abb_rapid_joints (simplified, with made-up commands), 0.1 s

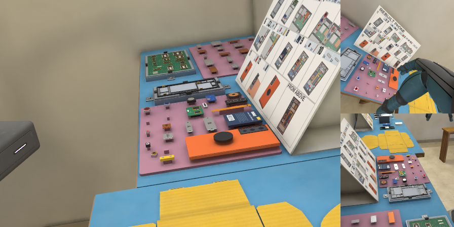R joints -40 -5 -1 94 -25 64 45, 411 214 300, 0 0 -100, 100 0 0, 81, tips 13 -10 103, 18 89 104, 3 90 105. Torso joints 499. Base. Camera 787 -515 352, -32 86 -39, 95 28 -14
MoveAbsJ [-40.0,-5.3,-0.7,93.7,-25.3,63.7,44.9], v10, fine, tool0;
g_MoveTo 80.6;
Set_thumb [12.6,-10.3,103.3];
Set_index [17.8,89.0,104.3];
Set_middle [3.4,89.6,105.3];
Set_torso [499.3];
Set_base [0.0,0.0,0.0];

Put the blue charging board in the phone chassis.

MoveAbsJ [-40.0,-5.1,-0.7,93.5,-25.3,63.7,44.9], v300, fine, tool0;
Set_base [30.7,29.7,0.0];
